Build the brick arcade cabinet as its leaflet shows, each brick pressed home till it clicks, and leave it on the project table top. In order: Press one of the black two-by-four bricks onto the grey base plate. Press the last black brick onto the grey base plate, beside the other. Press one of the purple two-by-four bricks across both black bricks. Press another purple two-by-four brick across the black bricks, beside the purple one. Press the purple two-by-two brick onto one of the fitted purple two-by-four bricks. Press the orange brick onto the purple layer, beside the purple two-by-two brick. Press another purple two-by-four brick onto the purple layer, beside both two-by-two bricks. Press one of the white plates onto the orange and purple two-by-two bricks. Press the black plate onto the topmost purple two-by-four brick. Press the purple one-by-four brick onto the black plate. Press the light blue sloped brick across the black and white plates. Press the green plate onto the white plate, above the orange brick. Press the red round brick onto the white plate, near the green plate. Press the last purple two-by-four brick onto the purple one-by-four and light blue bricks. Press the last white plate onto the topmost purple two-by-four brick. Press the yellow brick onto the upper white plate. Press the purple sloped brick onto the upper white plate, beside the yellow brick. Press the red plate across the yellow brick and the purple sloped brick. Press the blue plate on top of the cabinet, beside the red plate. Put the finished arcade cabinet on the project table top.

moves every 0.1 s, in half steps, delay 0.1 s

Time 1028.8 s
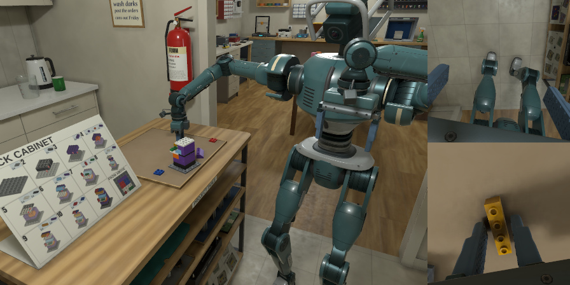C525 R462648558500600499521501598028e517565601 L581580416500600500424500565110e652537394

hold
R500500500500498500472
hold
hold
hold
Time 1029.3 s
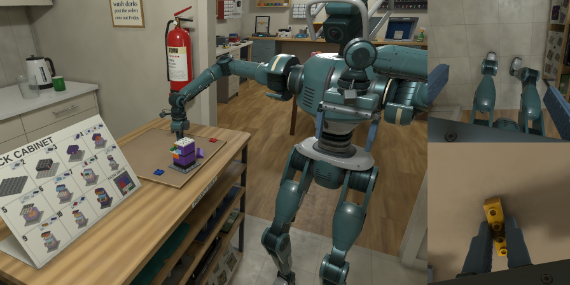C525 R462648558500600499520501598014e517565601 L581580416500600500424500565110e652537394

hold
hold
R500482500500498500500
R499466497500492500500
R502450492500480500500
R502444483500470500500
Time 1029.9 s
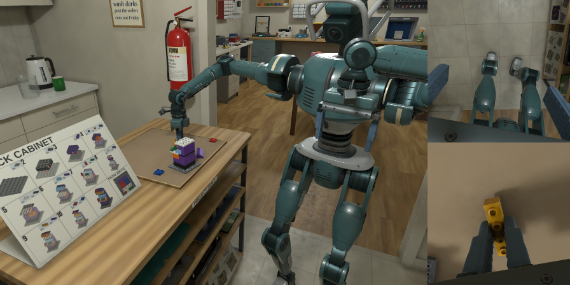C525 R462642557500600499513501599014e518565602 L581580416500600500424500565110e652537394

R503442472500464500500
R505448462500464500500
R508454453500462500500
R508460448500462500500
R508464444500464500500
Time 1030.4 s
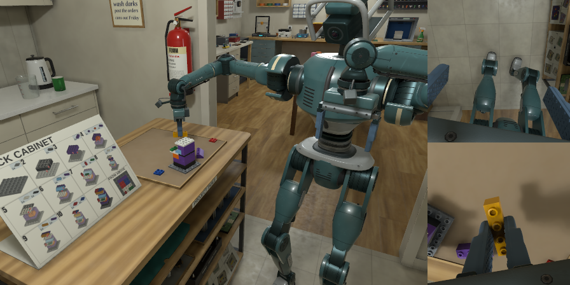C525 R463629548499600499480501598014e516565600 L581580416500600500424500565110e652537394

R509468442500464500500
R507470441500462500500
R507470441500462500500
R509468442501464498500
R509468442500464500500
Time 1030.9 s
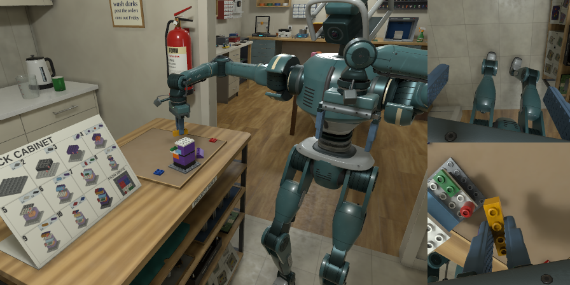C525 R466621532499600500449500586014e509565594 L581580416500600500424500565110e652537394

R507470441500464500500
R507472441500464500500
R507478445500468500500
R509484451500470500500
R506494465500478500500
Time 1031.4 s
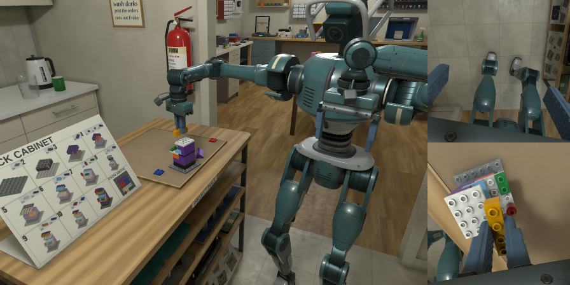C525 R468614518499600500425500567014e502566584 L581580416500600500424500565110e652537394

R503502481500488500500
R499506493498494499500
hold
R500500500500500500500
hold
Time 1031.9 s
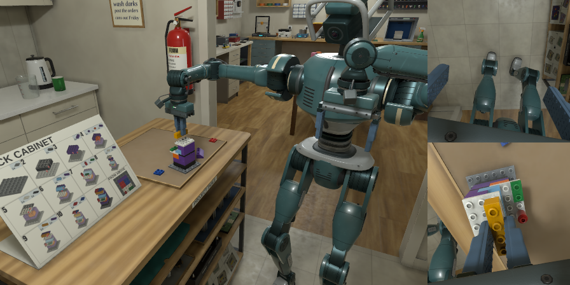C525 R468615515500600499421500562014e501566583 L581580416500600500424500565110e652537394

hold
R500508500
R500516500
R500518500
R500514500
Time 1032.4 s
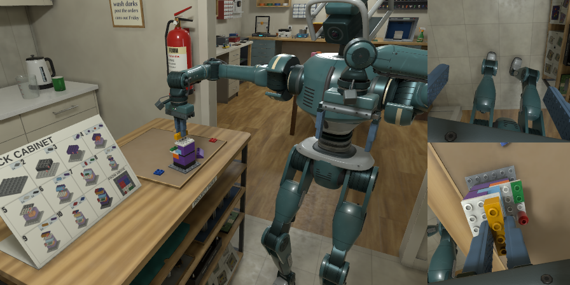C525 R468617515499600500422500562014e501567583 L581580416500600500424500565110e652537394

R502512501
R502510501
R500512500
R500516500
R500520500
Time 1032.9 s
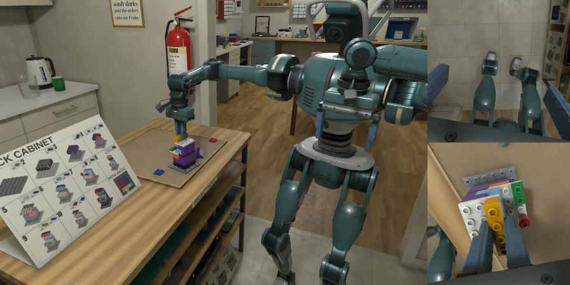C525 R468619515499600499422500562014e501567583 L581580416500600500424500565110e652537394

R500524500
hold
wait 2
R500512500
R500504500500500500511
R500502500
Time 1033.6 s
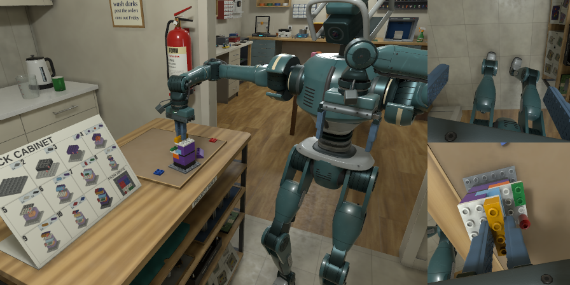C525 R468620515499600500422500562018e501567583 L581580416500600500424500565110e652537394

hold
hold
R500496500
R500482500
R503466504
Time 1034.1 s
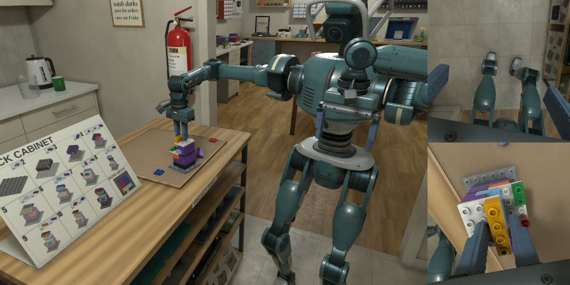C525 R468618515499600500422500562025e501567583 L580580416500600500424500565110e652537394

R514458516500508500500
R525460530500520500540
R534476544500530500540
R539492551500534500540
R542508555501536498537e544504551 Le500500500
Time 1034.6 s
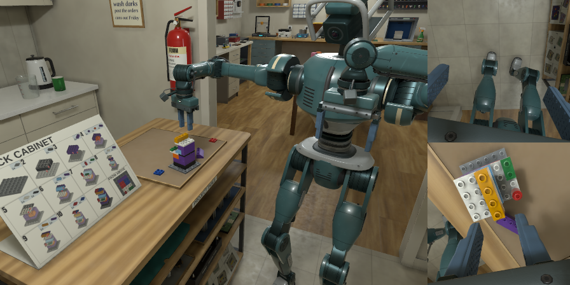C525 R475611524499600500435500576047e507565591 L581580416500600500424500565110e652537394

R541516552501538498500
R538528546498538499500
R534542544500538500500
R528554534500538500500
R520562523501536498500
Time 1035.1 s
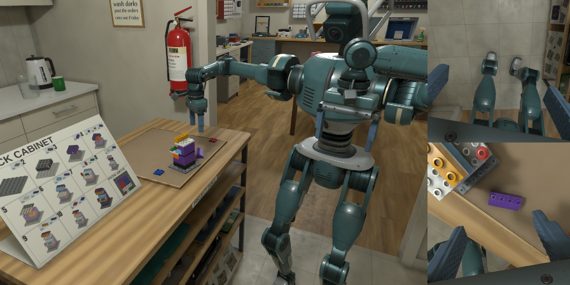C525 R484620536499600499464500593075e519566602 L581580416500600500424500565110e652537394

R511566514501536498500
R505568507500538500500
R501566503500536500500
R500558500500530500500
R500546500500522500500
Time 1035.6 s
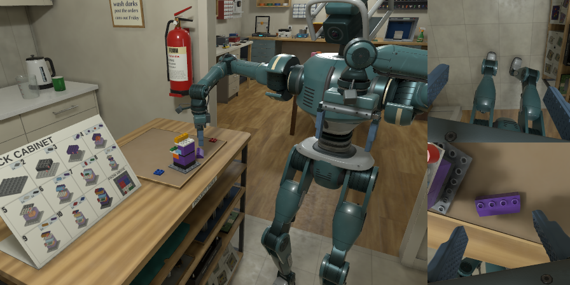C525 R485637537500600500495500600075e519565602 L581580416500600500424500565110e652537394

R502532501499512502500
R500516500
hold
hold
hold
R500512500
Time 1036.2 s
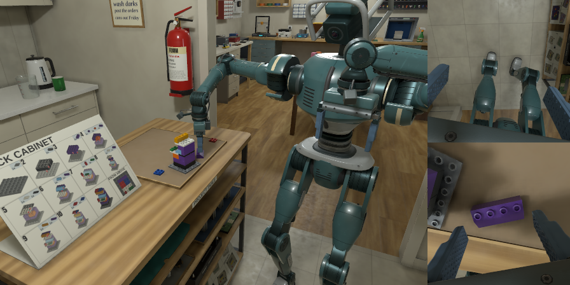C525 R486641537499600500500500600075e518565602 L581580416500600500424500565110e652537394

R500524500
R500530500
R500528500
R500522500
R500514500
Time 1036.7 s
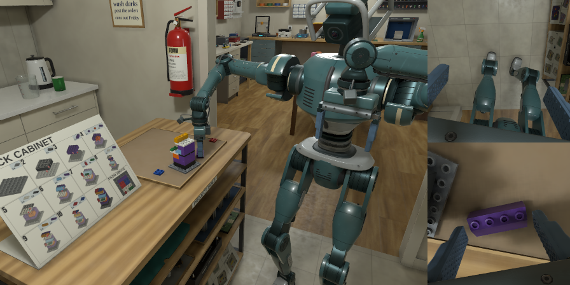C525 R485647537499600500500500600075e516565600 L581580416500600500424500565110e652537394

R500508500
hold
hold
R500500500500500500460
R500500500500500500460
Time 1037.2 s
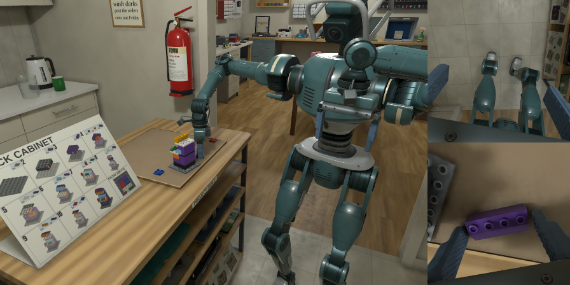C525 R485648537499600500500500600072e516565600 L581580416500600500424500565110e652537394

R500500500500500500460
R500500500500500500460
R500500500500500500490
R500500500500500500490
R500500500500500500490
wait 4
R500478500e506506505
R500454500500502500500e516506513
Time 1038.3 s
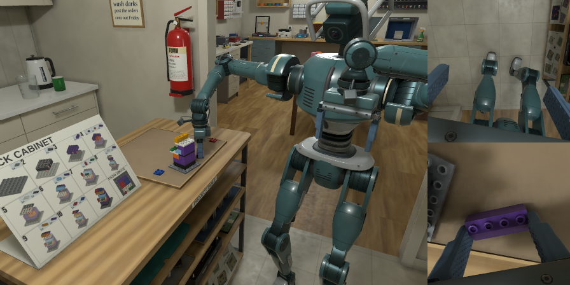C525 R485648537499600500500500600062e516565600 L581580416500600500424500565110e652537394

R500426500500510500500
R500408500501522498500
R497398496501530498500
R495398488500536500500
R487408473500538500500
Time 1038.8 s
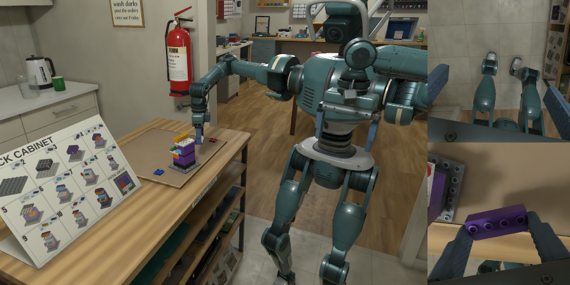C525 R485626537499600500517500599062e520565603 L581580416500600500424500565110e652537394

R477422453500538500500
R467446432501538498500
R461466418500538500500
R460482415500536500500
R463492421500532500500
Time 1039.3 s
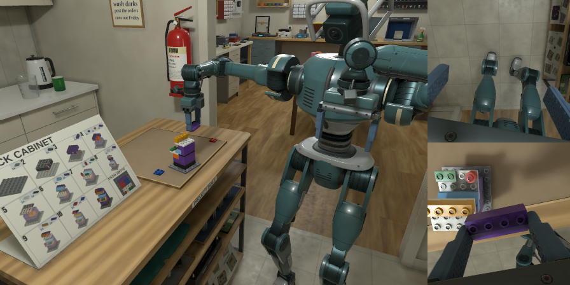C525 R478611522500600500549500587062e505566588 L580580416500600500424500565110e652537394

R474504445500524500500
R485510468499514502500
R495510488499506502500
hold
hold
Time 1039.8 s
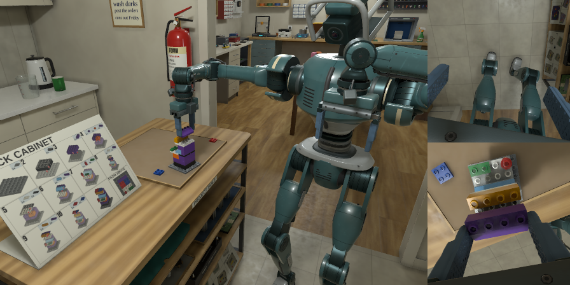C525 R473612511500600500562501579062e500566581 L581580416500600500424500565110e652537394

R500500500
R500502500
R500514500
R500526500
R500530500
R500524500
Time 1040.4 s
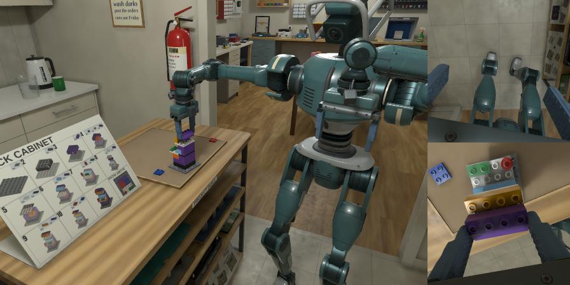C525 R473616511500600500562500579062e500567581 L581580416500600500424500565110e652537394

R500518500
R500512500
R500516500
R500522500
R500530500
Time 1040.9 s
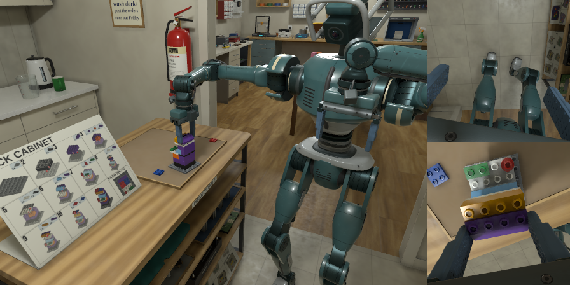C525 R473619511499600500562501579062e500567581 L581580416499600500424500565110e652537394

R500538500
R500536500
hold
hold
R499518502
R499506502501500498511
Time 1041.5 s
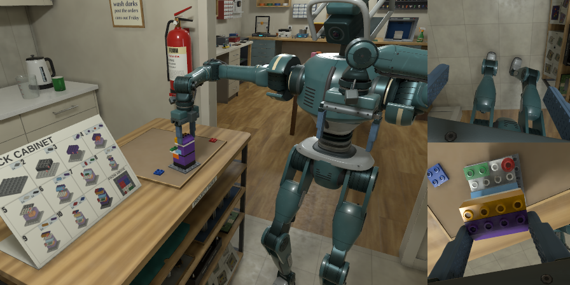C525 R473619511499600499562501579062e500567581 L581580416499600500424500565110e652537394

R500504500
hold
hold
R500494500
R498476499
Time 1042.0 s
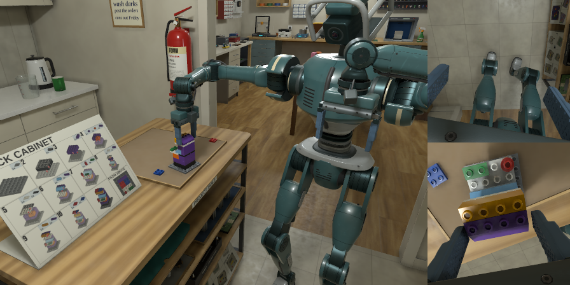C525 R473620511499600500562501579073e500567581 L581580416500600500424500565110e652537394

R500454500500498500500
R500436500500484500500
R501430503500472500471
R504432513500464500500
R512448526500464500500
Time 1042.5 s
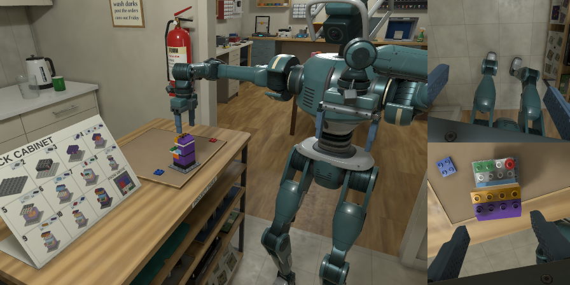C525 R474604512499600500548501588062e500566581 L580580416500600500424500565110e652537394

R517474542500462500500
R522500554501462498500
R524522559501462498500
R525534557500460500500e547506554 Le500498500
R525540557500460500500
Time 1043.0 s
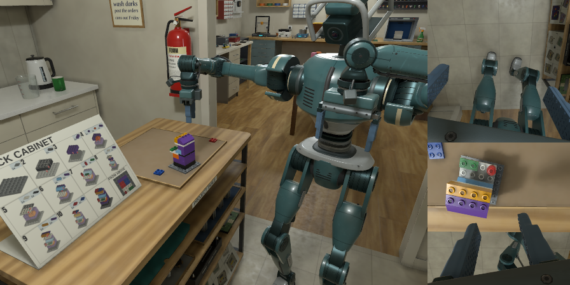C525 R479605526499600500515500599044e509565593 L581580416500600500424500565110e652537394

R524540555500460500500
R525540557501460498500
R525538557500460500500
R523538556500460500500
R523540556500460500500
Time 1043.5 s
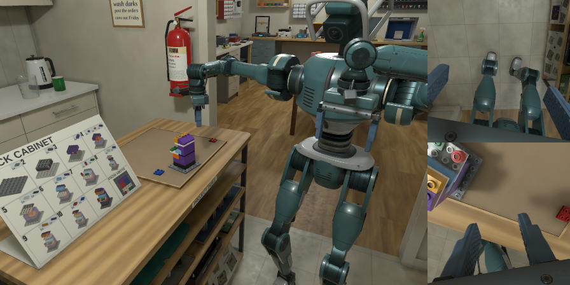C525 R485615540499600499479500598044e523567605 L581580416500600500424500565110e652537394

R524540555500460500500
R524538555500460500500
R525538557500460500500e560500528
R525540557500460500500e561504526
R523538556500460500500e557502520
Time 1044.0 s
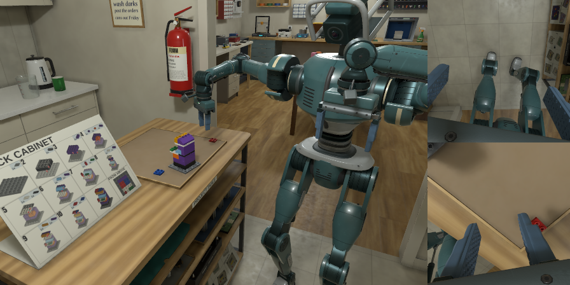C525 R492626555499600499445500584044e539566614 L581580416500600500424500565110e652537394

R523538556500458500500e558496518
R523540556500458500500e555494514
R524540555500460500500e551494510
R523540552500462500500e547496508
R520536546500466500500e541494507
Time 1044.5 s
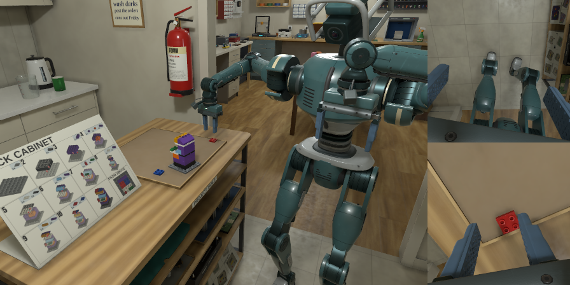C525 R498636569500600499419500559044e553565617 L581580416500600500424500565110e652537395

R513530531500474500500e525496504
R508522520502482501500e513498502
R503512508
R501504503500498500500
hold
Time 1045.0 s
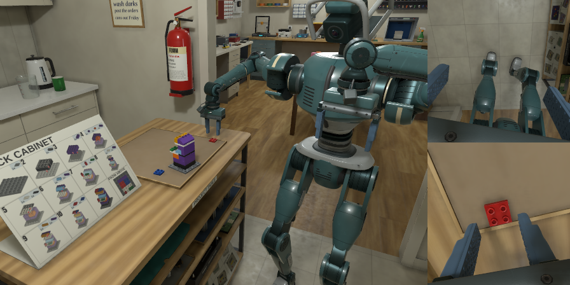C525 R500641574499600500412500547044e557565618 L581580416500600500424500565110e652537394

hold
R498512499
R498528499
R500536500
R500532500
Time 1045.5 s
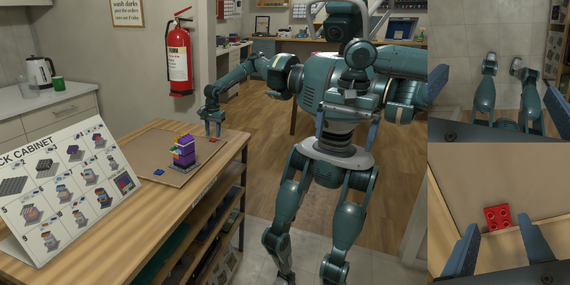C525 R500646574500600500412500547044e555565618 L580580416500600500424500565110e652537394

R500524500e492510498
R500516500e496510500
R500508500
hold
hold
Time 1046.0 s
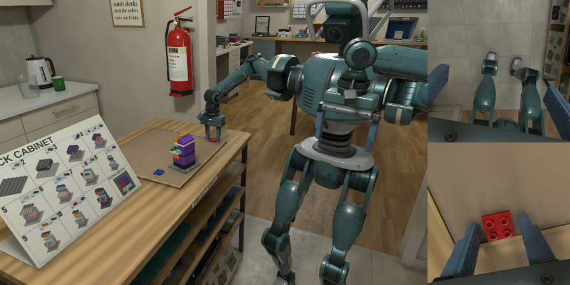C525 R500650574499600500412500547044e554567618 L581580416500600500424500565110e652537394

R500500500500498500460
R500500500500498500460
R500500500500500500461
hold
hold
hold
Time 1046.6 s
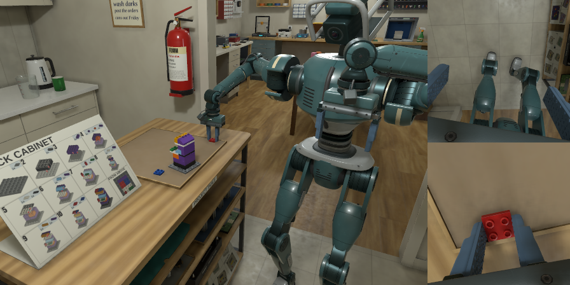C525 R500650574499600500412500547031e554566618 L581580416500600500424500565110e652537394

R499480497
R495458488500502500500
R483438467500504500500e481500497
R471430441501506498500
R462434423501508498500
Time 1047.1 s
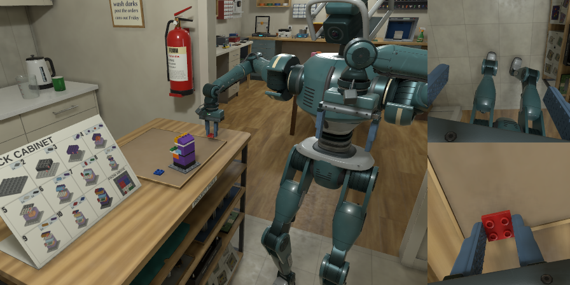C525 R496638567499600500413500549031e550566617 L581580416500600500424500565110e652537394

R457442412500508500500
R456446409500508500500e404508468
R454446408500508500500e401512457
R452446407500508500500e402506451
R452446407500508500500e404500441
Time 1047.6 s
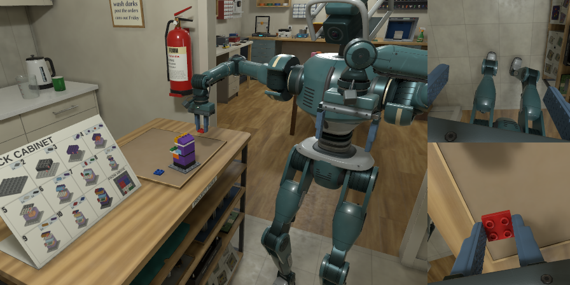C525 R485623544500600500417500555031e526567607 L581580416500600500424500565110e652537394

R455448406499508502500e410498433
R454448408499508502500e417498429
R458454414500506500500
R463464426500506500500
R473484446
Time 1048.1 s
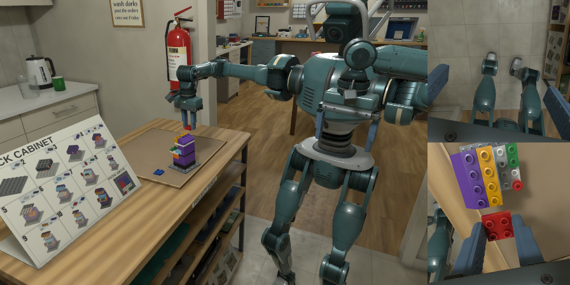C525 R474611521500600500420500561031e505566589 L580580416500600500424500565110e652537394

R484500470499504502500
hold
R499502497
hold
hold
R500508500
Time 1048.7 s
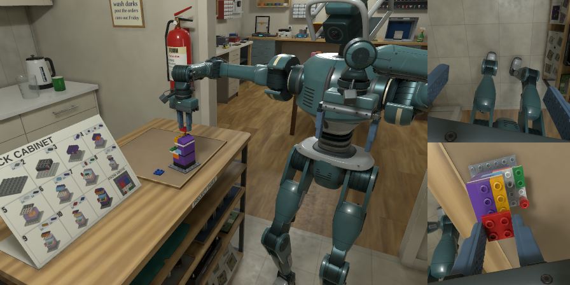C525 R472611517499600500422500562031e503566585 L581580416500600500424500565110e652537394

R500516500
R500518500
R500514500
R500512500
R500510500
